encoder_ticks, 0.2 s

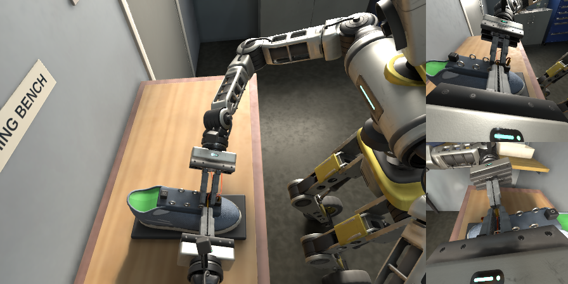R joints 71 25 -83 94 -81 21 -48, 487 118 145, 21 92 -33, 94 -10 32, 12. L joints 43 42 -32 79 -54 80 -95, 491 154 143, -3 -97 -25, -94 11 -33, 2. Torso joints 372. Base. Camera 412 414 740, 7 -62 -78, -99 5 -13
2857,2335,1108,3112,1125,2291,1507,12,2534,2527,1681,2942,1428,2958,965,2,372,0,0,2048

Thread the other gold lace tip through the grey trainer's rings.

2857,2335,1108,3113,1125,2291,1507,0,2534,2527,1681,2942,1428,2958,965,0,372,0,0,2048
